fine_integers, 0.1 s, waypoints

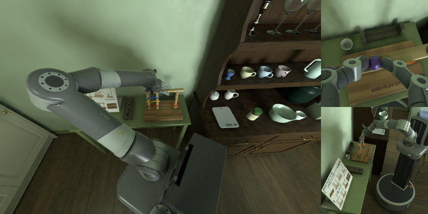R 313 -484 1077, 15 -58 -80, -97 -26 1, 18, tips 0 -22 175, 30 95 176, 0 19 177, -30 95 176. Base. Head -62 52. Camera -25 90 1693, 29 -54 -79, -88 -47 0
31287,-48440,107680,21173,-16135,6893,1751,0,-2156,17456,3034,9493,17618,0,1925,17720,-3034,9540,17584,0,0,0,-10823,9092

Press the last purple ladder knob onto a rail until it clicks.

31264,-48372,107345,21280,-16232,6862,2292,0,-2500,17498,3034,9500,17612,0,2249,17758,-3034,9507,17599,-70,-1,7,-10684,9085
